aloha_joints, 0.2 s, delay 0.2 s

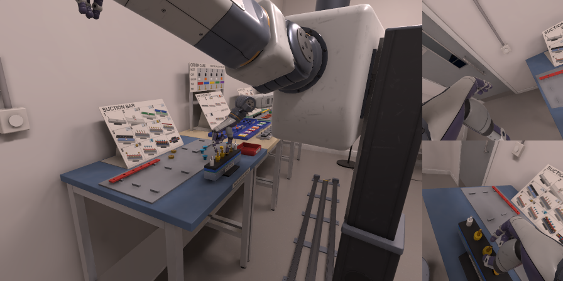R joints 58 57 -79 120 66 -44 22, 437 -107 952, -16 17 -97, 70 71 1, 17, tips 15 25 125, 15 70 125, 6 43 74, -10 40 66, -21 39 59. L joints 157 73 -101 122 98 -115 70, 354 353 1378, 0 0 -100, -88 -48 0, 96, tips 15 12 123, 21 -106 124, 4 -106 125, -13 -107 122, -28 -104 102. Torso joints 783. Base. Camera -115 624 1257, 62 -74 -28, -77 -64 1
[2.747, 1.273, -1.767, 2.132, 1.712, -2.009, 1.226, 1.00, 0.015, 0.012, 0.123, 0.021, -0.106, 0.124, 0.004, -0.106, 0.125, -0.013, -0.107, 0.122, -0.028, -0.104, 0.102, 1.004, 0.992, -1.387, 2.091, 1.160, -0.775, 0.378, 0.17, 0.015, 0.025, 0.125, 0.015, 0.070, 0.125, 0.006, 0.043, 0.074, -0.010, 0.040, 0.066, -0.021, 0.039, 0.059, 0.783, 0.000, 0.000, 0.000]

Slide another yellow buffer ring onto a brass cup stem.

[2.746, 1.270, -1.767, 2.131, 1.713, -2.008, 1.228, 1.00, 0.015, 0.012, 0.123, 0.021, -0.106, 0.124, 0.004, -0.106, 0.125, -0.013, -0.107, 0.122, -0.028, -0.104, 0.102, 1.069, 1.074, -1.314, 2.094, 1.270, -0.830, 0.393, 0.20, 0.015, 0.024, 0.125, 0.015, 0.071, 0.125, 0.006, 0.043, 0.074, -0.010, 0.040, 0.066, -0.021, 0.039, 0.060, 0.783, 0.000, 0.000, 0.000]
